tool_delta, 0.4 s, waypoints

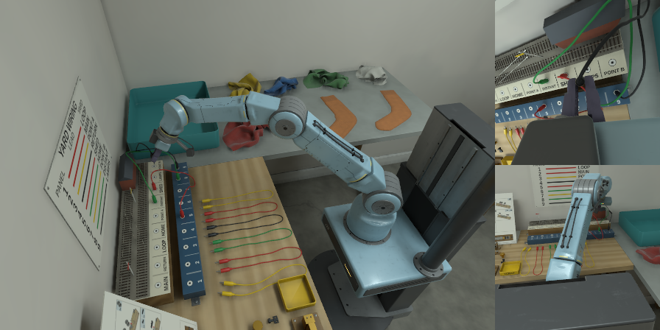R -307 705 770, -54 83 -16, -15 10 98, 10. Base. Camera 865, 0 69 72, 100 0 0

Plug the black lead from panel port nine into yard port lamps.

R482508549496512486490 B500500500
